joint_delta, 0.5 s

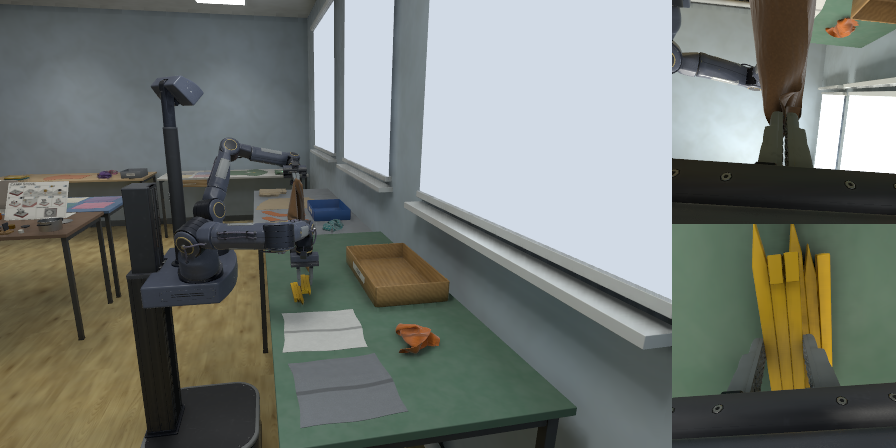R joints 28 73 63 103 -86 79 -17, 452 -90 51, 1 0 -100, -100 4 -1, 35. L joints 52 24 40 79 35 93 -103, 453 243 414, 2 -95 -32, 100 2 -1, 2. Torso joints 593. Base. Camera 312 -1622 688, 17 95 -25, 99 -17 0

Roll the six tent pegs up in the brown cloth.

R510493491564489481522492 L500500500500500500500498 B500500500
